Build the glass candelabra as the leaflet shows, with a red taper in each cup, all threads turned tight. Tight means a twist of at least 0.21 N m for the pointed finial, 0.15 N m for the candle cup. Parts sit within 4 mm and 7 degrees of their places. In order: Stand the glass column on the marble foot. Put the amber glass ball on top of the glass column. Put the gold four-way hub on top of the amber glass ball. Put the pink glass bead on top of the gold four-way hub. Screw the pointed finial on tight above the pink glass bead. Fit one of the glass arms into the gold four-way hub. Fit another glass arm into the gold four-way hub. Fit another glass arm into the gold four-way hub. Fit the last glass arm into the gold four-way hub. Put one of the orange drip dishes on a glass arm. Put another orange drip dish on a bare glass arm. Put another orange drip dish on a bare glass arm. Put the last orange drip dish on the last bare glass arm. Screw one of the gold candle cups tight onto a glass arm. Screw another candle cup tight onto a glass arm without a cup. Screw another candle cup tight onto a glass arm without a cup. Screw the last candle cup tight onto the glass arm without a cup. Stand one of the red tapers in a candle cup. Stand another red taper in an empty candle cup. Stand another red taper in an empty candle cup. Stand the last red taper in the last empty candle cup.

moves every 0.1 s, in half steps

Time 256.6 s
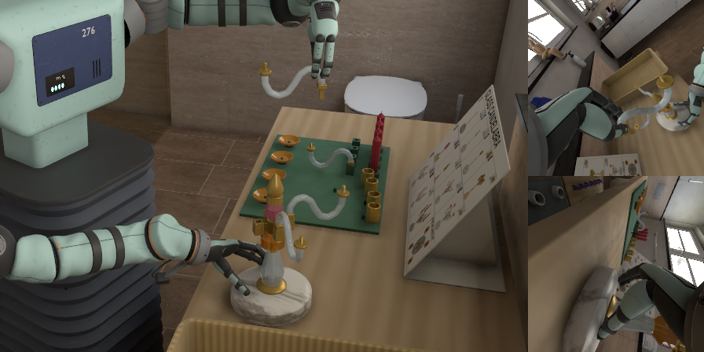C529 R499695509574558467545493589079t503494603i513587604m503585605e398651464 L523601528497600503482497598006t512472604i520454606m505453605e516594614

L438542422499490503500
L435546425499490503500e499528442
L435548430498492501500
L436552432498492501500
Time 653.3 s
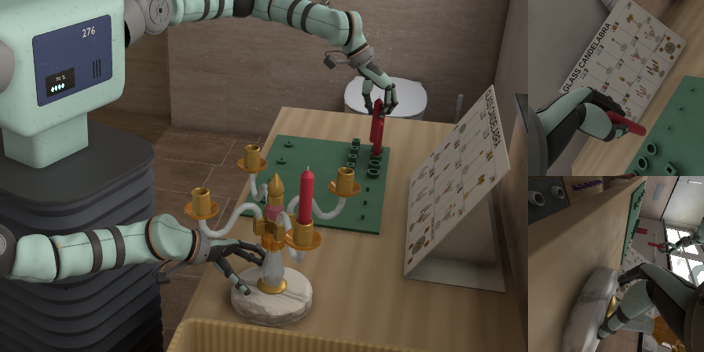C529 R499695509575558468544492589079t503494603i513587605m503584606e398651463 L567652610503600503412501547012t512473604i521449606m505447605e488605667

L471440414501518497500t501486495
L472446411502520499500
L471452407502520499500
L469456404499520498500
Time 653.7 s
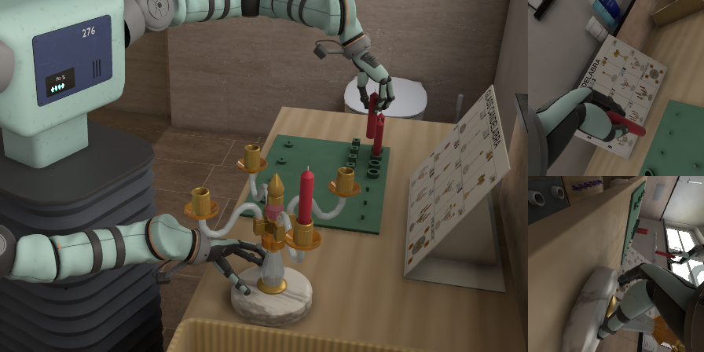C529 R499695509575558468544492589079t503494603i513587605m503584606e398651463 L560641591505600504419501559012t512473604i521450606m505447605e494603661

L468462402501520497500
L470470401501520497500
L469474399501520497500
L467474400501520497500
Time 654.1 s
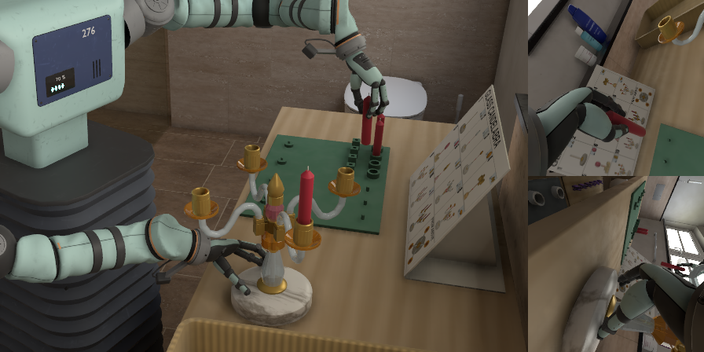C529 R499695509575558468544492589079t503494603i513587605m503584606e398651463 L554635569508600505429502571012t512473604i521450606m505447605e502606650

L467472400501522497500
L468468402501522497500e534514426
L469464404501520497500t503485495
L470460405500518496500
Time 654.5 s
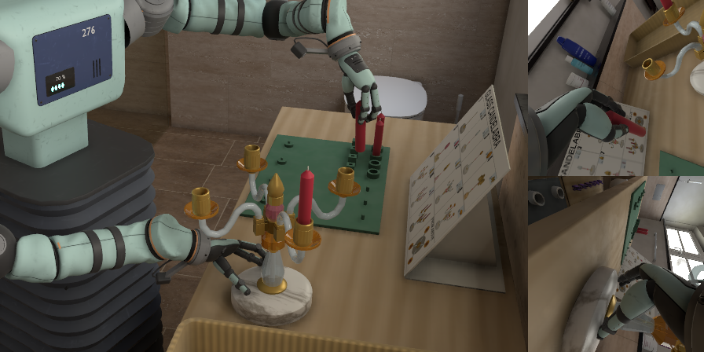C529 R499695509575558468544492589079t503494603i513587605m503584606e398651464 L547629547510599504441502581012t512473604i521450606m505447605e510608634

L470456405498520496500
L469452408499520498500
L469452408501518497500
L471452412500518496500
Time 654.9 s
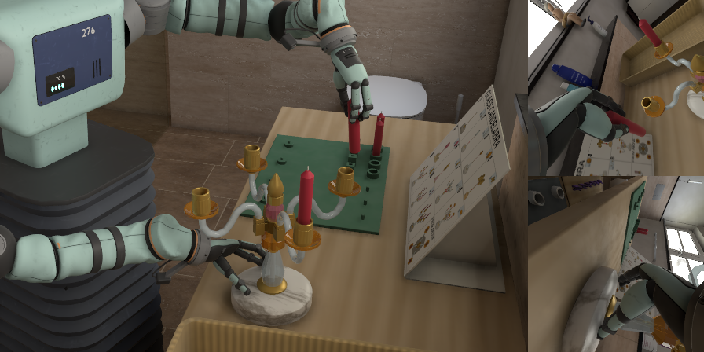C529 R499695509575558468544492589078t503494603i513587605m503584606e398651464 L540619527513599503454503589012t513473604i521450606m505447605e515604616

L474458419500518496500
L479476437499514498500
L484496456499508498500
L493512477499504498500
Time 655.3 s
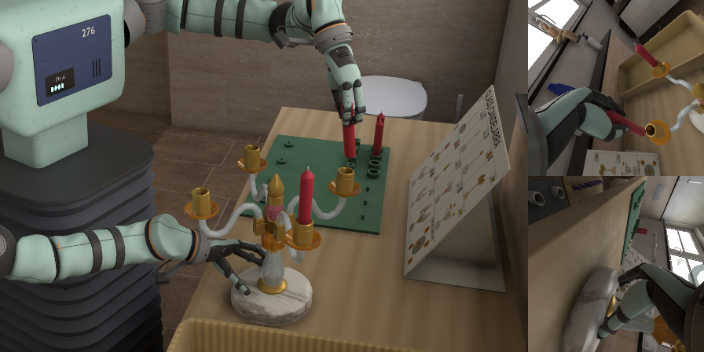C529 R499695509575558468544492589078t503495604i513587605m503584606e398651464 L536615514515599502462503592012t513473604i521450606m505447605e515601603

L498520492
L500516500
hold
hold
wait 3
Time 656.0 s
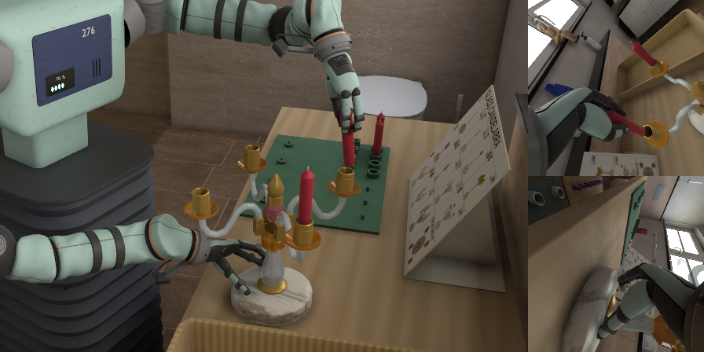C529 R499695509575558468544492589078t503495604i513587605m503584606e398651464 L536618514515599502462504593012t513473604i521450606m505447605e515604602

L501500502
hold
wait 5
L497500499
L497504499498500501500e498514501
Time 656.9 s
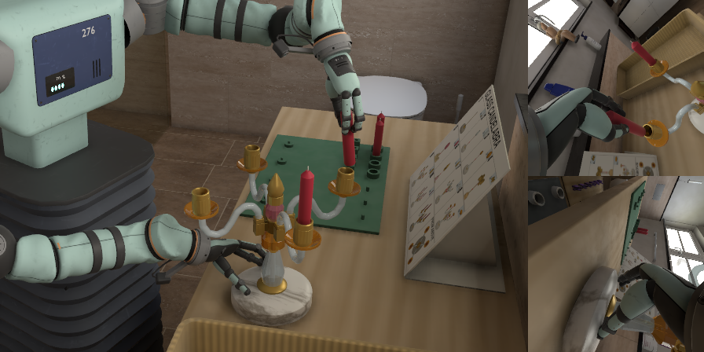C529 R499695509575558468544492589078t503495604i513587605m503584606e398651464 L536619514515599502462504593012t513473604i521450606m505447605e515604603

L497508499
L497508499497500499500
L498508501
L498506501
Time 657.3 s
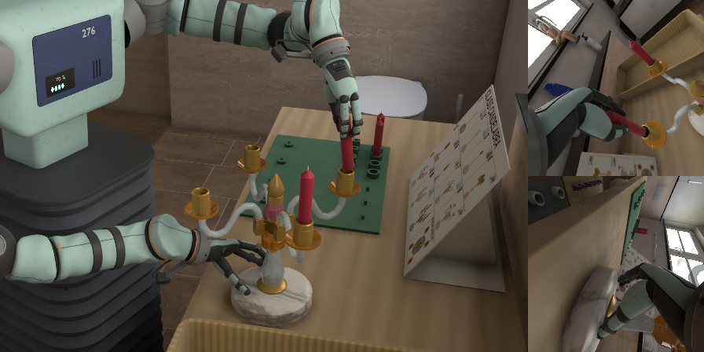C529 R499695509575558468544492589078t503495604i513587605m503584606e398651463 L536621514515599500462506592012t513473604i521450606m505447605e515607603

hold
L497502499
L495500498t503486495i498508497
L494498496
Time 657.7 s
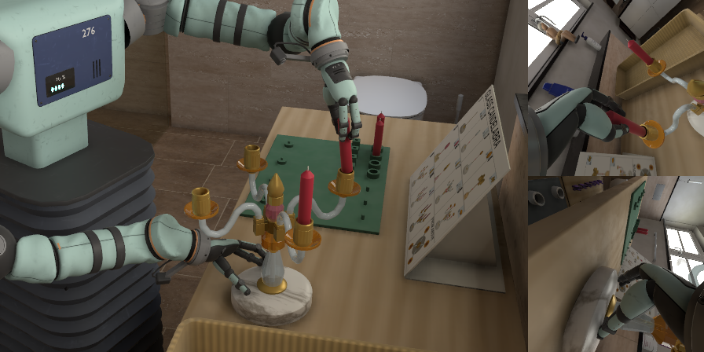C529 R499695509575558468544492589078t503495603i513587605m503584606e398651463 L535622514515599500462506592012t513473604i521450606m505447605e515607603

L495498498499500503500
L498500501498500505500t502490497i498506498m499505498
L505500502497500508500
L508500503497500511500
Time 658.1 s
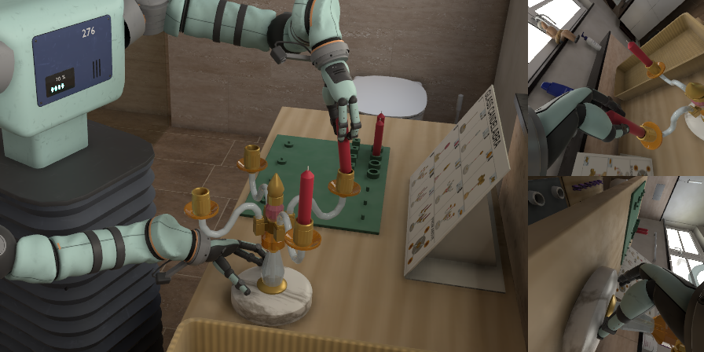C529 R499695509575558468544492589078t503495603i513587605m503584606e398651463 L535622514512599499462505592013t513473604i520450606m505447605e514607604

L510502502495500512500m500504499
L511504503495500512500
L509504504497500511500
L508504503497500511500
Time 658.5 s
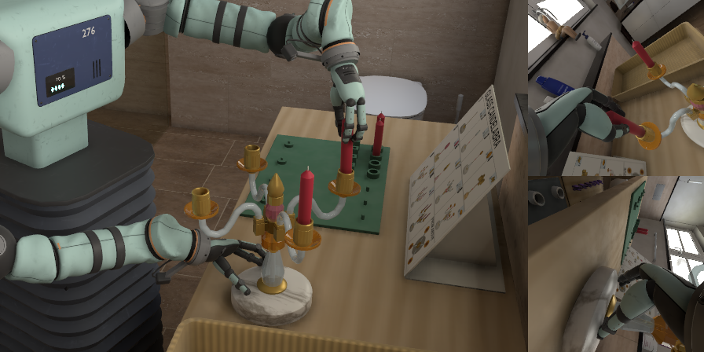C529 R499695509575558468544492589078t503495603i513587605m503584606e398651463 L537623515503600496462505592013t513474604i520450606m505447605e514609604

L508506503497500508500
L503506501
L500506500
L499506498
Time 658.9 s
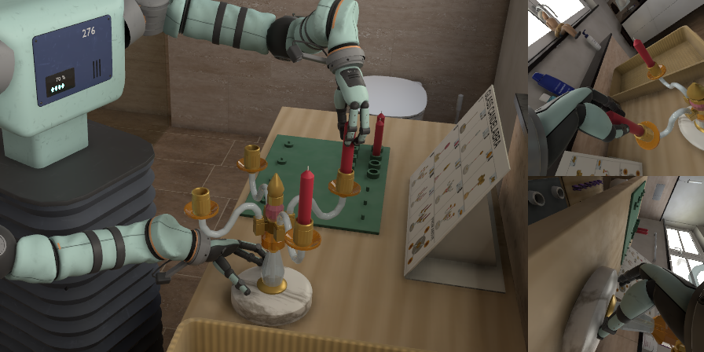C529 R499695509575558468544492589078t503495603i513587605m503584606e398651463 L538625515499600495462505592013t513474604i520450606m505447605e514610605

L499506498
L500506500
L500504500
hold
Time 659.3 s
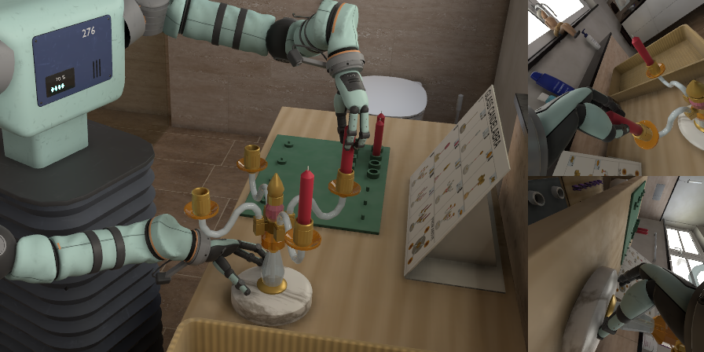C529 R499695509575558468544492589078t503495603i513587605m503584606e398651463 L538626515499600495462505592013t513474604i520450606m505447605e514611605

L498500501501500502500t501490497i499506498
hold
L500498500500500500500
Lt500494499i499504499m500503499
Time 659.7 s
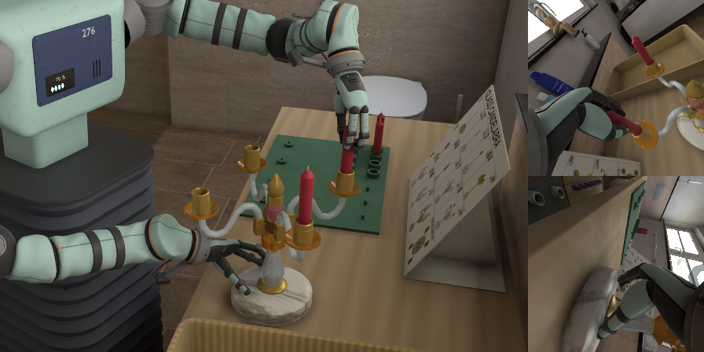C529 R499695509575558468544492589078t503495603i513587605m503584606e398651463 L538626515498600495462504592013t513473604i520449606m505447605e514611605

Lt500499500i500501500m500501500
Lt500501500i500499500m500499500
Lt500501500i500498500m500498500
Lt500502500i500498500m500497500
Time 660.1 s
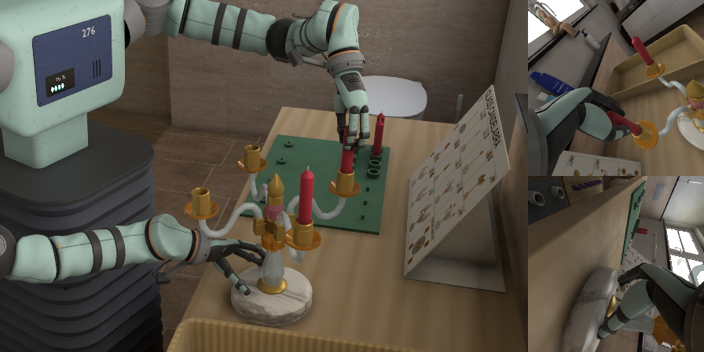C529 R499695509575558468544492589078t503495603i513587605m503584606e398651463 L538626515499600495462504592016t513476605i520448606m505445605e514611605

Lt501502500i500497500m500497500
Lt500506500i500492500m500494500
Lm500496500
hold
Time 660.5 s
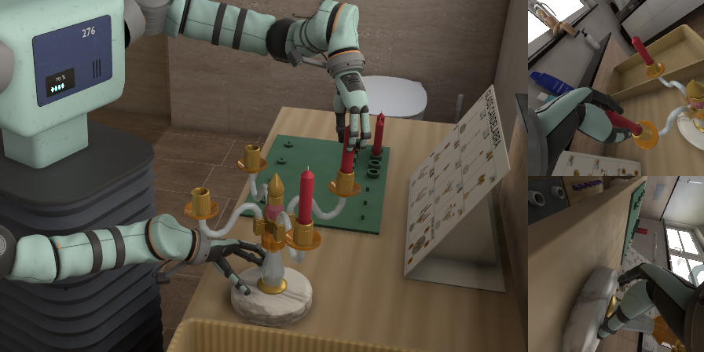C529 R499695509575558468544492589078t503495603i513587605m503584606e398651463 L538626515499600495462504592028t513481605i520441606m505440605e514611605

hold
hold
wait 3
L499484498
L499466498
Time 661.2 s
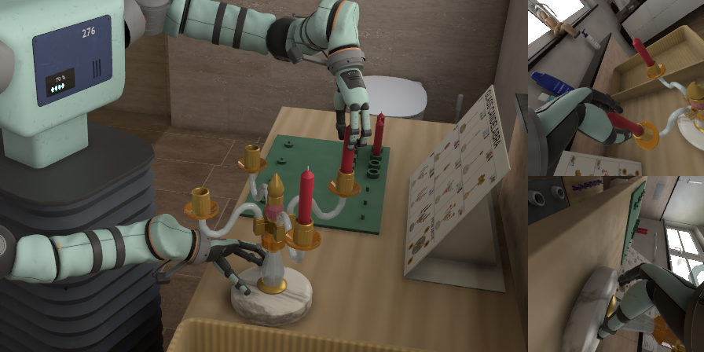C529 R499695509575558468544492589078t503495603i513587605m503584606e398651463 L538624515499600495462504592029t513482605i520439606m505440605e514610605

L498446501
L502434504t500502500i500499500m501498500
L515444521500496500500t500503500i500498500m501497500
L532462544500488500500
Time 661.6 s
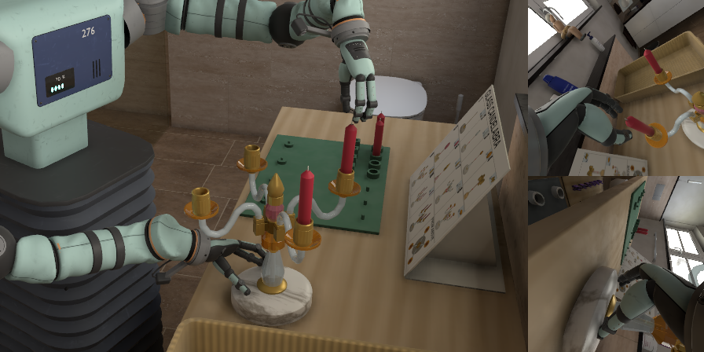C529 R499695509575558468544492589078t503495604i513587605m503584606e398651464 L540612519499600495459504591033t513483605i520438606m506438605e515603605

L547492566500484500500m500499500
L558518578502482499500
L561526584502480499500
L559528584503480501500e492518554
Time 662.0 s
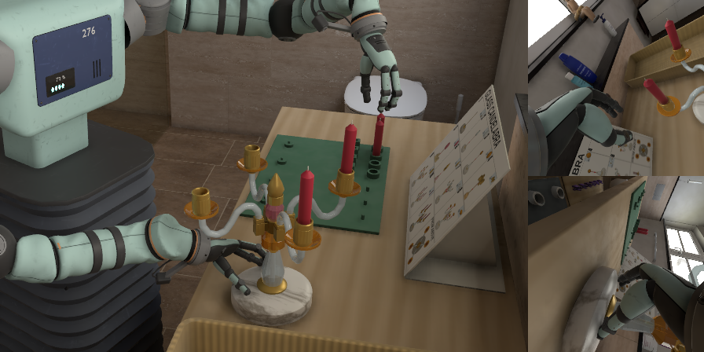C529 R499695509575558468544492589078t503494603i513587605m503584606e398651463 L553616536500600495447504584034t513484605i520438606m506437605e515603617

L554526584503480501500
L551524586502480499500
L549520592502480499500
L546518593502480499500
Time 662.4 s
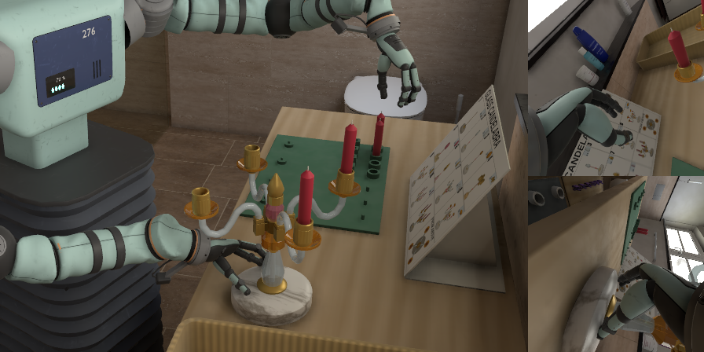C529 R499695509575558468544492589078t503494603i513587605m503584606e398651463 L565622556500600496434503575034t513484605i520438606m506437605e512605630

L540516596502480499500
L537516598503482501500
L532512598503482501500
L529510600502480499500
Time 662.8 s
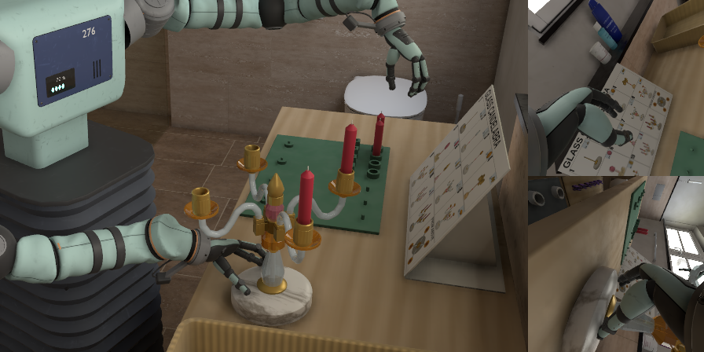C529 R499695509575558468544492589079t503494603i513587605m503584606e398651463 L573625578500600497424502565034t513484605i520438606m506437605e507604642

L522514601502480499500
L520520600503482501500
L517526599503482501500
L513530599503480501500e469504541
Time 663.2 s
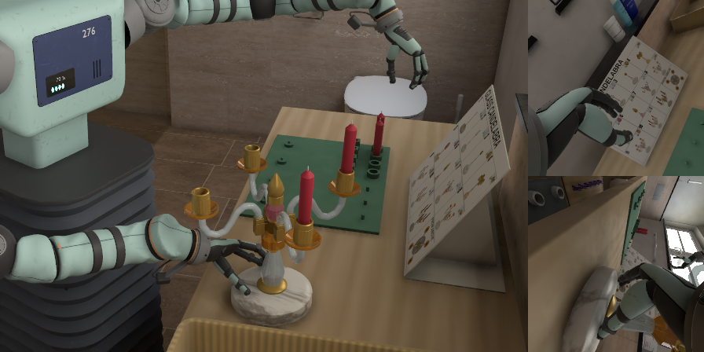C529 R499695509575558468544492589079t503494603i513587605m503584606e398651463 L577631601501600498416502554034t513484605i520438606m506437605e500602654

L507536597503480501500e468506539
L504542595503480501500e466498540
L500548592503482501500
L496552589502482499500
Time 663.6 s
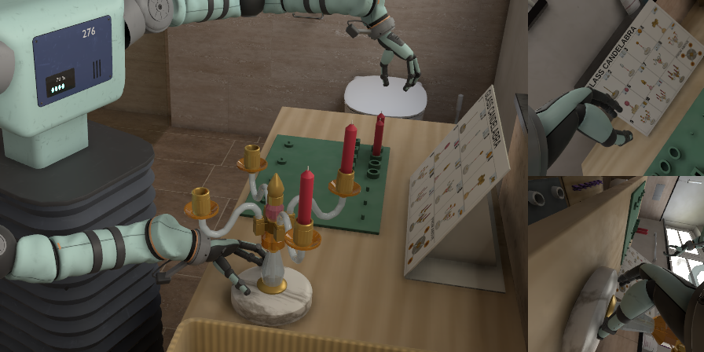C529 R499695509575558468544492589079t503494603i513587605m503584606e398651463 L578641622500600498409501541034t513484605i520438606m506437605e492603663

L495554588502482499500
L493556587503482501500
L494556584503482501500
L494556575503484501500
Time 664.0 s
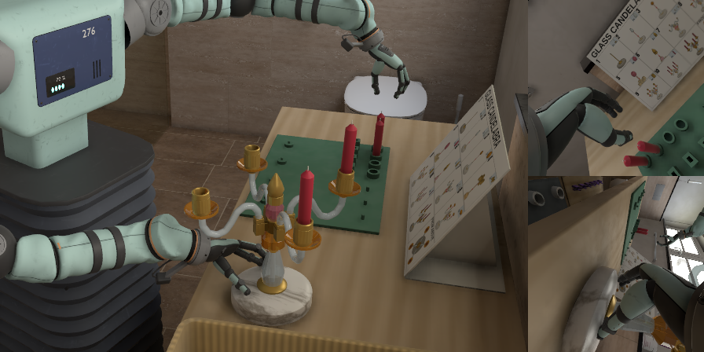C529 R499695509575558468544492589079t503494603i513587605m503584606e398651463 L577654641500600499404501528034t513484605i520438606m506437605e486605669

L494556550501490502500
L497554524500494500500
L499544507
L500530500
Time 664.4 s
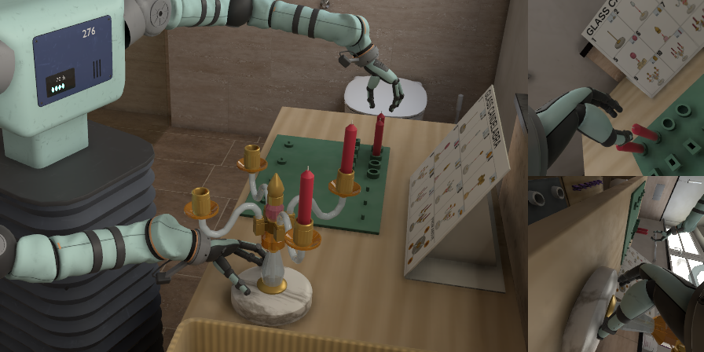C529 R499695509575558468544492589079t503494603i513587605m503584606e398651463 L577665647500600499403500524034t513484605i520438606m506437605e484611669

L499514498
hold
hold
hold
hold
hold
L499496498
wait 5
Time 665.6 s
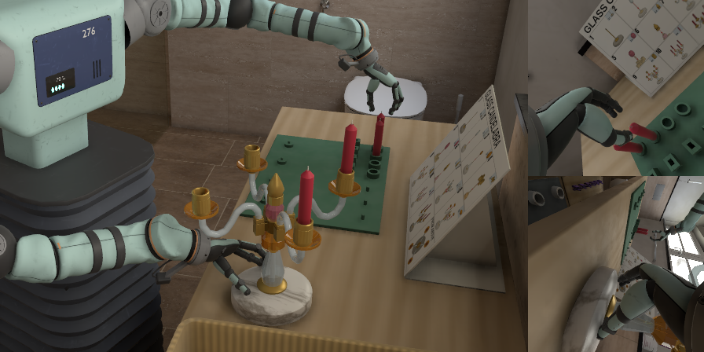C529 R499695509575558468544492589079t503494603i513587605m503584606e398651463 L577666647500600499403500524034t513484605i520438606m506437605e484612669

L498510496
L496524497503500501500
L497534499
L499540498
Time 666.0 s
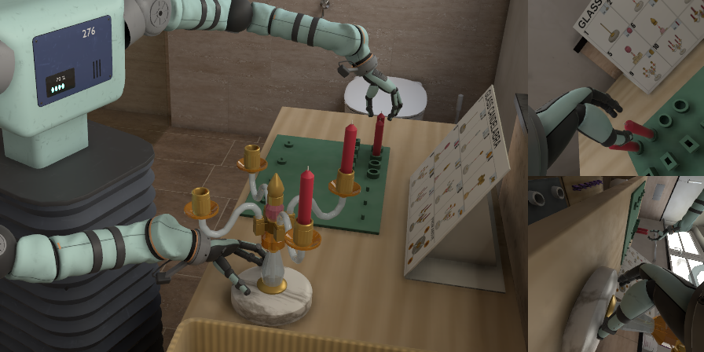C529 R499695509575558468544492589079t503494603i513587605m503584606e398651463 L577671647500600500403500524034t513484605i520438606m506437605e484615668

L499544498
L499542498
L499534498
L499524498
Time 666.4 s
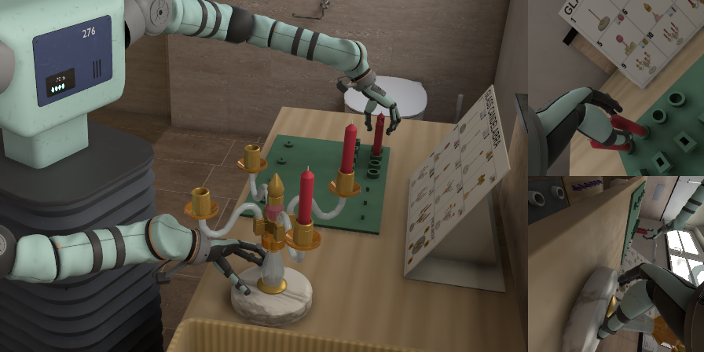C529 R499695509575558468544492589079t503494603i513587605m503584606e398651463 L577681646500600500403500524034t513484605i520438606m506437605e485621665

L497512499
hold
hold
Lt500496500i500505500m500503500
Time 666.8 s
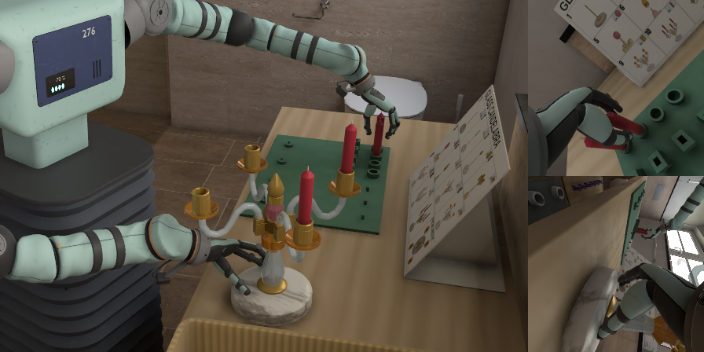C529 R499695509575558468544492589079t503494603i513587605m503584606e398651463 L577683647500600500403500524034t513484605i520438606m506437605e484622665

Lt500494500i500507500m500505500
Lt500494500i500507500m500505500
Lt500495500i500507499m500505500
Lt500495500i500507499m500505500
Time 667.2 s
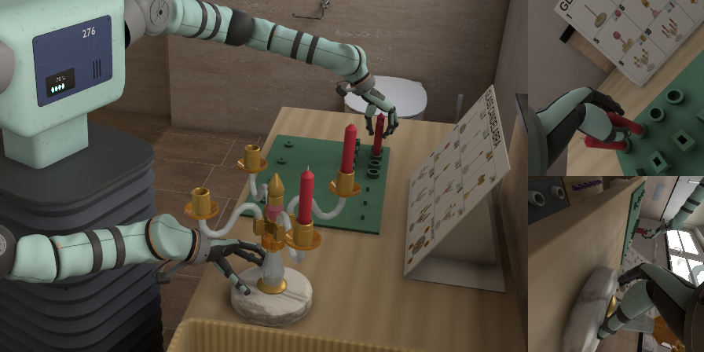C529 R499695509575558468544492589079t503494603i513587605m503584606e398651463 L577683647500600500403500524020t513478605i520447605m506443605e484622665

Lt500496500i500506500m500505500
Lt500496500i499505500m500505500
Lt500500499i499500500m500505500
Lt500496499i499502499m500501499
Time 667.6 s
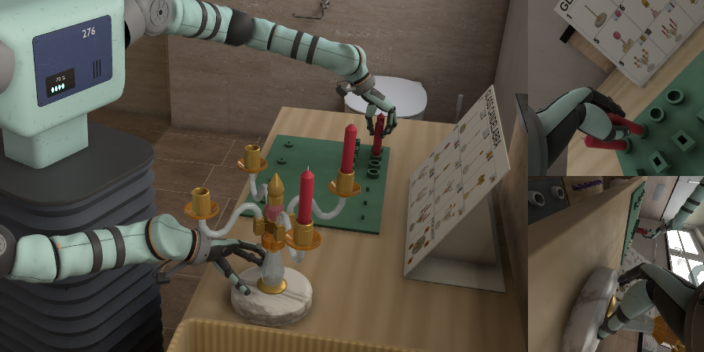C529 R499695509575558468544492589079t503494603i513587605m503584606e398651463 L577683647500600500403500524015t513477605i520450606m506448606e484622665

Lt501490497i499504498m500503498
Lt501485496i499507498m499504498
Lt501488497i499505498
hold
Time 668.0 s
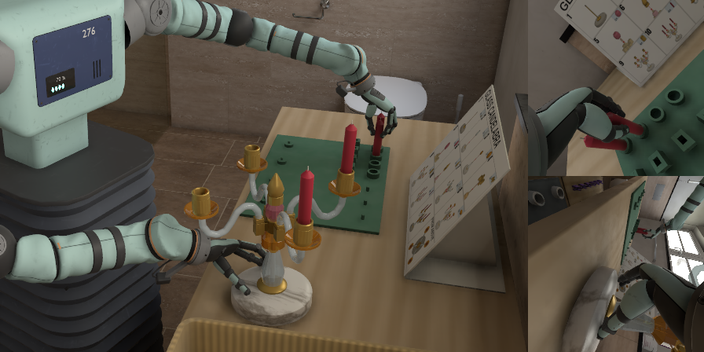C529 R499695509575558468544492589079t503494603i513587605m503584606e398651463 L577683647500600500403500524013t513474604i520451605m505447605e484622665

Li499506498m500505498
hold
hold
L499490498
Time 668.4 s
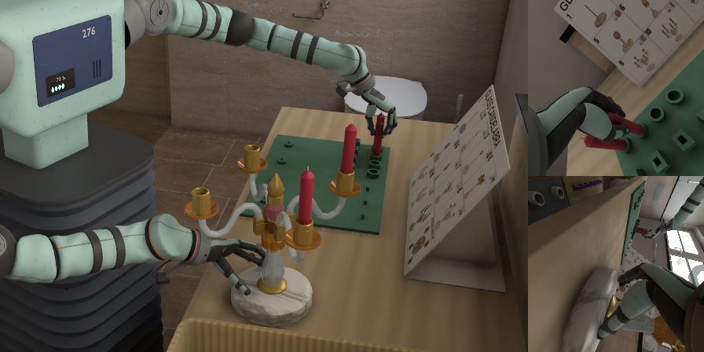C529 R499695509575558468544492589079t503494603i513587605m503584606e398651463 L577682647500600500403500524012t513474604i520451605m505447605e484622665

L500484500t501488496m500506497
L500482500
L499482498
L497482499
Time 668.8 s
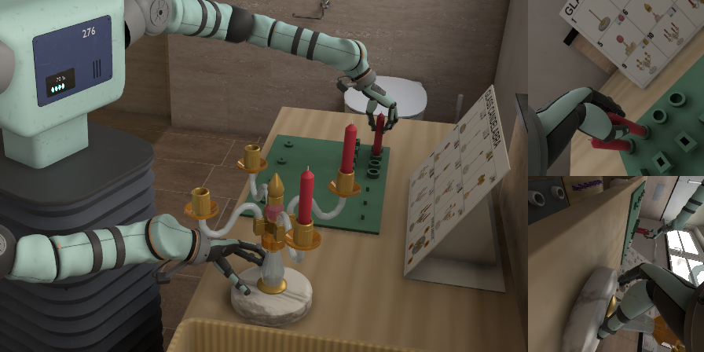C529 R499695509575558468544492589079t503494603i513587605m503584606e398651463 L577679647500600500403500524012t513474604i520451605m505447605e484620665

L497478499t501487496
L498468496
L498458492500502500500i499507498
L490452471500508500500
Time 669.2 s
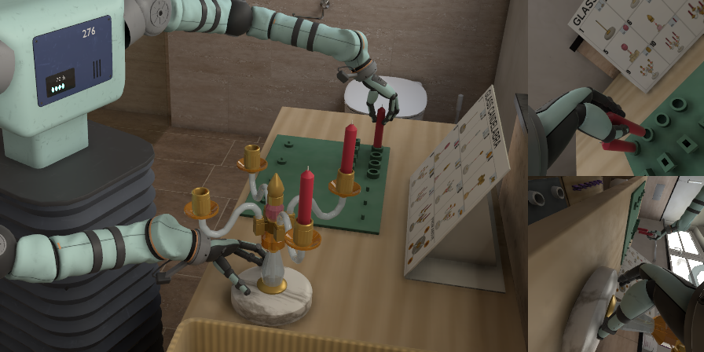C529 R499695509575558468544492589079t503494603i513587605m503584606e398651463 L576672645500600501403500526012t513474604i520451605m505447605e484617667

L479450450502512499500t501486496m500507498
L471448430503518501500
L466448416503522501500
L465446410503524501500
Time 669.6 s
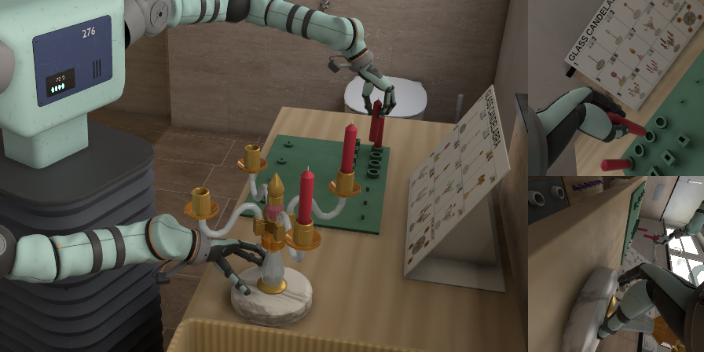C529 R499695509575558468544492589079t503494603i513587605m503584606e398651463 L570661630501600503408500539012t512474604i521451605m506447605e483609670

L465446410503524501500
L465446410503522501500
L464448408503522501500
L463452406503524501500
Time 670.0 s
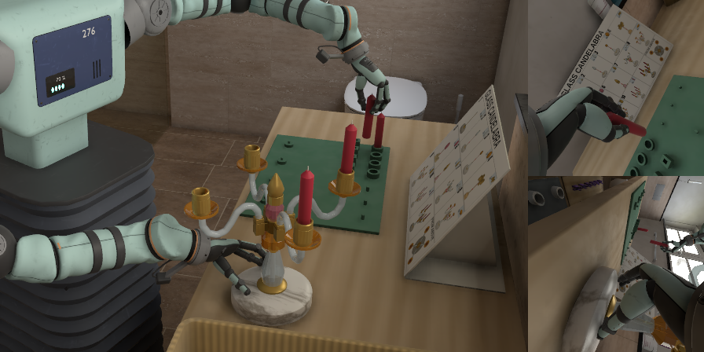C529 R499695509575558468544492589079t503494603i513587605m503584606e398651463 L562651610501600506416498554012t512474604i521451605m506447605e486602668

L461454406502524499500
L460458404500524500500
L460464404500524500500
L459468402502522499500
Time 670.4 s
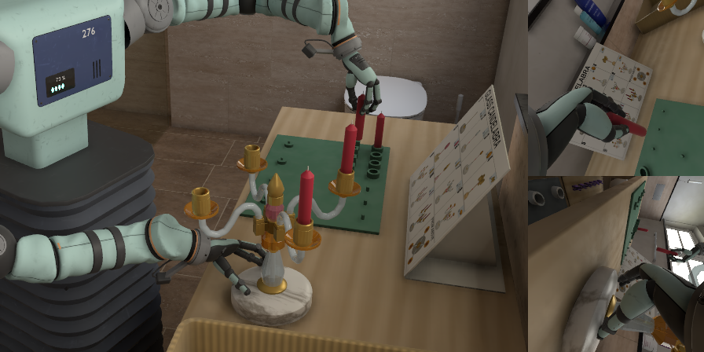C529 R499695509575558468544492589079t503494603i513587605m503584606e398651463 L554643590503600507427498568012t512474604i521451605m506447605e492602663

L457470403502522499500e539524453
L454474402503522501500
L454478402502522499500m499508496
L454482402502522499500
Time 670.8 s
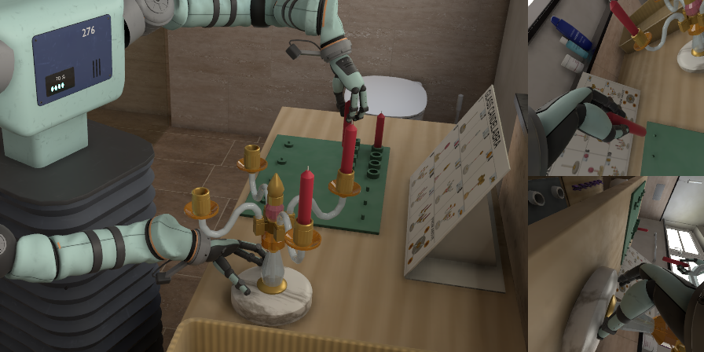C529 R499695509575558468544492589079t503494603i513587605m503584606e398651464 L544638569506599509439496579012t512474604i521451605m506447605e501606652

L453484400502520499500
L453484403502520499500
L451484404501520497500
L445482407501522497500e529514420
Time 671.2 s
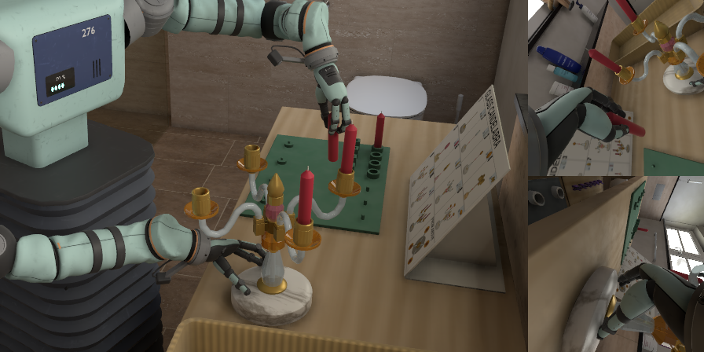C529 R499695509575558468544492589078t503494603i513587605m503584606e398651464 L533635547508599510451496587012t512474604i520451605m505448605e509609636

L443480410502522499500e524510420
L438478415502522499500e520502420
L435476417501522497500
L430476421501522497500
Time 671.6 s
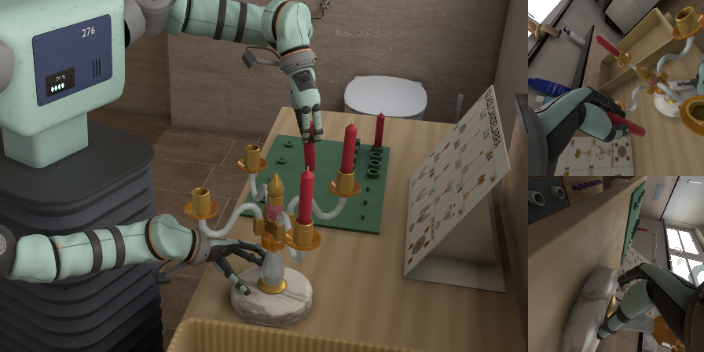C529 R499695509575558468544492589078t503494603i513587605m503584606e398651464 L520630529512599510467494594012t512474604i520451605m505448605e514610618

L428472425501522497500
L423470429501522497500
L422468435502522499500
L417466439500522500500e495482424
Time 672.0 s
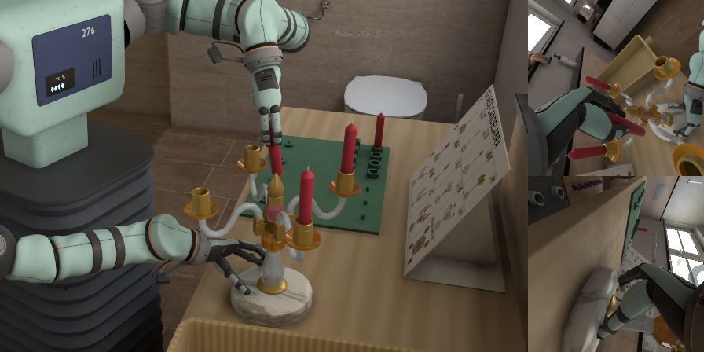C529 R499695509575558468544492589078t503495603i513587605m503584606e398651464 L503624513515598509483493598012t512474604i520451605m505448605e515605600

L416466442499524498500e489482422
L415464444501524497500e487474421
L416464446501522497500e480470422
L417466448501522497500e475472425
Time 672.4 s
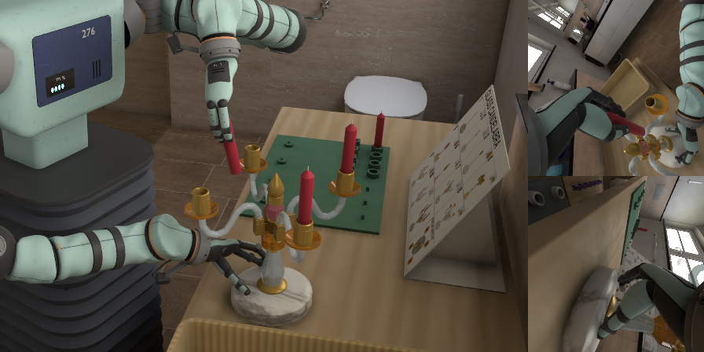C529 R499695509575558468544492589078t503495604i514587605m503584606e398651463 L484617501519598507500493600012t512474604i520451605m505448605e511599582

L424470452501520497500e471474430
L440486461500516500500
L458502474500512500500
R499512498 L478516489
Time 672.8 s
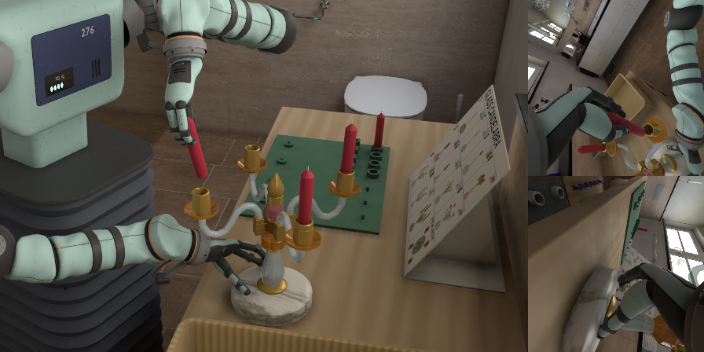C529 R499695509575558468545492589078t503495604i514587604m503584606e398651464 L472615493521598506511491599012t512474604i520451605m505448605e506595570

L495522498
L500514500498500501500
L501504502
R498512496
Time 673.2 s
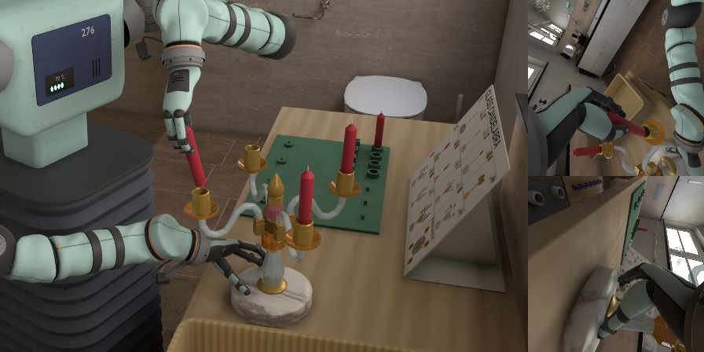C529 R499695509575558468545492589078t503495604i513587604m503584606e398651464 L472618493521598506511492599012t512474604i520451605m505448605e506598570

hold
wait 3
L503500501
hold
hold
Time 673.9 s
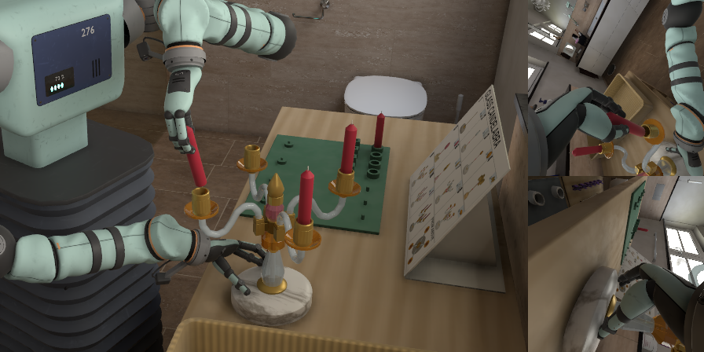C529 R499695509575558468545492589078t503495604i513587604m503584606e398651464 L472618493521598506511492599012t512474604i520451605m505448605e506598571

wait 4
L501500502
L501504502
L503508501499500503500
L503508501
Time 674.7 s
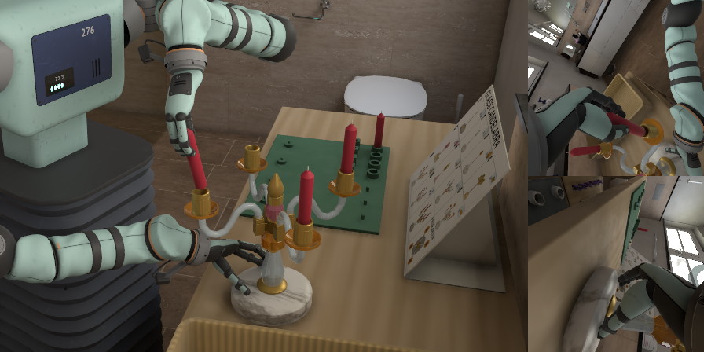C529 R499695509575558468545492589078t503495604i513587604m503584606e398651464 L472620493519598505511492599012t512474604i520451605m505448605e506599571

L504508503498500501500
L501506502
L500502500
L499502498
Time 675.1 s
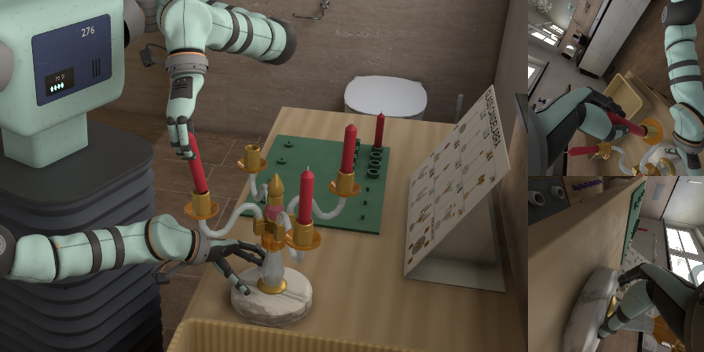C529 R499695509575558468545492589078t503495604i513587604m503584606e398651464 L473621494520598504511493599012t512474604i520451605m505448605e506601572

L497500499
L495500498
L496500500499500503500
L498498501498500505500
